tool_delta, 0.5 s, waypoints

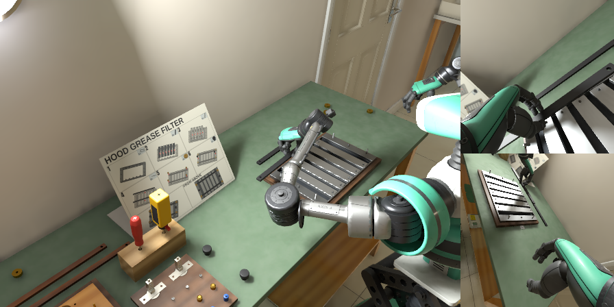R 744 839 1349, 0 100 0, -99 0 13, 40, tips 14 20 124, 24 74 126, 7 75 125, -10 40 66, -21 40 59. L 230 904 1148, 0 100 0, 73 0 -69, 14, tips 15 -31 125, 23 -60 125, 6 -60 126, -10 -43 57, -22 -41 52. Base. Camera 991, 1 62 78, 100 -1 0

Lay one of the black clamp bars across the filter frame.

R500500500500500500500t500500500i500500500m500500500r500500500l499500499 L590526507500501501487t500491498i500504499m500504498r500501500l501500500
